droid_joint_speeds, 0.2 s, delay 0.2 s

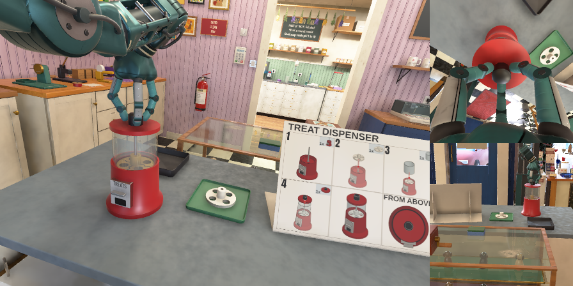R joints 0 64 43 42 -112 91, 646 66 248, 0 0 -100, 24 -97 0, 35, tips 0 -25 152, 22 13 152, -22 13 152. Torso joints 777. Base. Camera 184 -288 410, 90 28 -35, 34 -93 12

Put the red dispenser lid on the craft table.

[0.00, 0.00, 0.00, 0.00, 0.00, 0.00, 0.69, 0.000, 0.000, 0.000, 0.000, 0.000, 0.000, 0.000, 0.000, 0.000, 0.000, 0.000, 0.000, 0.00]
